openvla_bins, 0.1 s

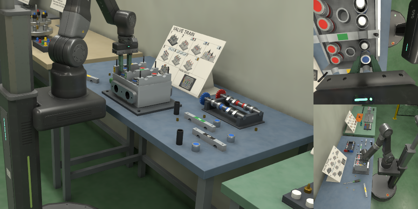R -147 -168 1941, -5 93 36, -82 17 -55, 29. Base. Camera 695, 5 -93 -36

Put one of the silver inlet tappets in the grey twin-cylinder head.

128 129 129 128 128 128 1 128 128 128
